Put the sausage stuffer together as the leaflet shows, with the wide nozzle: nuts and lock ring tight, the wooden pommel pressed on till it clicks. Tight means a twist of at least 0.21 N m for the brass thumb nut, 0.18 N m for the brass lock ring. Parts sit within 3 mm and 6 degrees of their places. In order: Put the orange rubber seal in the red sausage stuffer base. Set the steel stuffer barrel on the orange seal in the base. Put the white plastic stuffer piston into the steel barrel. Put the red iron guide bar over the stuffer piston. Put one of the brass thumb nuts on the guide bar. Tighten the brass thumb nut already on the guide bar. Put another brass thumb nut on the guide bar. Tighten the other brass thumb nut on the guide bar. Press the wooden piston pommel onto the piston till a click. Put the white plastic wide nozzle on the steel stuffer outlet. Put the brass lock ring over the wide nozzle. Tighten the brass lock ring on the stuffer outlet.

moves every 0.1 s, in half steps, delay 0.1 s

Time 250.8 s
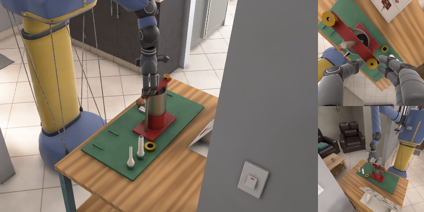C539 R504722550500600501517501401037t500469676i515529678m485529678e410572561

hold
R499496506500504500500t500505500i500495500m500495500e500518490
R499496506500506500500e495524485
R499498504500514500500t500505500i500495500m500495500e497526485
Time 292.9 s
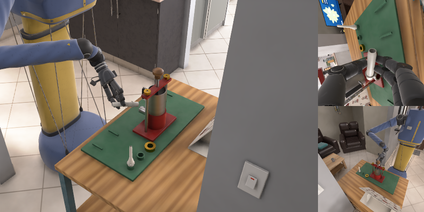C539 R472757572552568448473571565016t500480676i515518677m485519678e336694547

R484498560530530481500e536574535
R488500553527528485500e542556526
R494504542523524488500e543520508
R498504530518520491500e548470481
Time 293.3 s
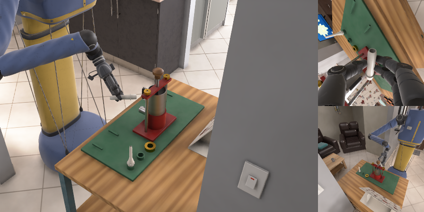C539 R469757583551572453497556583016t500480676i515518677m485519678e343705552

R499506526516518493500e549444467
R497504524518518493500e540446471
R495502526520518494500e526460481
R499510528522524490500e520466481
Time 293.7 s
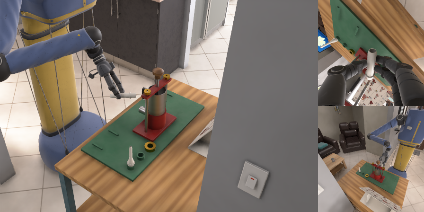C539 R468759588550574456512545588016t500480676i515518677m485519678e352696547

R511532529536538484500e506464481
R524552525547548478500e480486496
R532560516547548478500e458514506
R529554506540540483500
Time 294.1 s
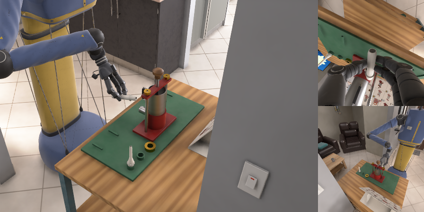C539 R471768593548579461542518589016t500480676i515518677m485519678e353694546

R522538500529526487500
R514520501516514491500
R506504503507506495500t500507498i500496500m500492497
hold
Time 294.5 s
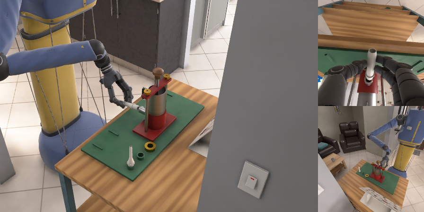C539 R476776592548581467558499582016t500480676i515518677m485519678e349697547

hold
hold
Rt500509497i500495498m500491496
hold
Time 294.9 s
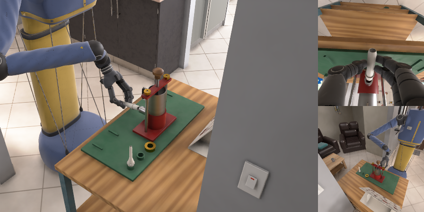C539 R476776593548581467558498581016t500480676i515518678m485518678e348697547

hold
R501496506
hold
hold
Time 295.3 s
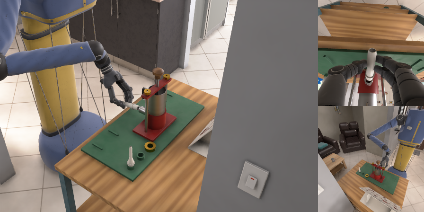C539 R476776593548581467558498581016t500480676i515518677m485518677e348697547

hold
R500496500
R503496496498498500500
R505494493496496497500
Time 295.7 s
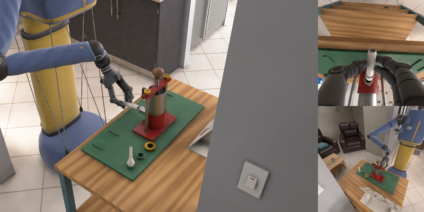C539 R476776592548581467558499582016t500480676i515518677m485518677e348697547

R506494491
R505494493498498498500
R505494495498498498500
R505496497498498498500
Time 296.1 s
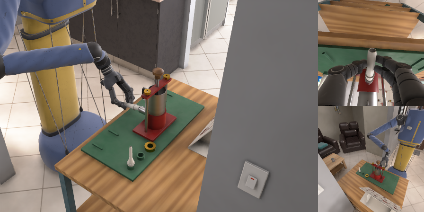C539 R478776590550580467556499583016t500480676i515518677m485518677e345696547

R505496497
hold
hold
R501498504
R501502504m500492497
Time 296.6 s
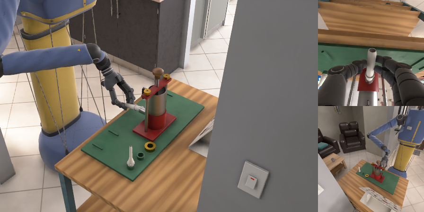C539 R478776589551580467556499583016t500480676i515518677m485518677e345696547

R499504504
R500502502
R502496500502500502500
R506492501505500507500
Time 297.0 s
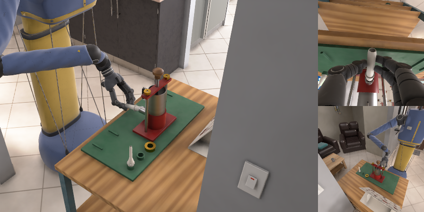C539 R478777589551580467556499583016t500480676i515518677m485518677e345696547

R508488500506500509500
R507486497508500512500
R507484497510500514500
R507480495509500516500
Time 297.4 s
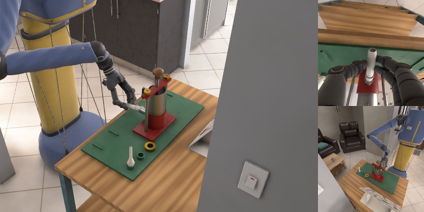C539 R480775589547583471555498583016t500480676i515518677m485518677e350695546

hold
hold
hold
R499496504
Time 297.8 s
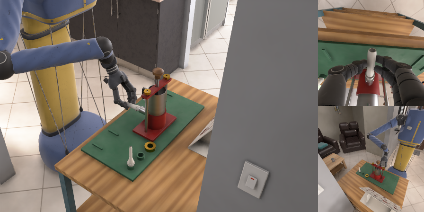C539 R480773588541587475555498583016t500480676i515518677m485518677e356693546

R499496504502502502500
R502494500503502505500
R506492499503500507500
R509490496504500509500e522484494
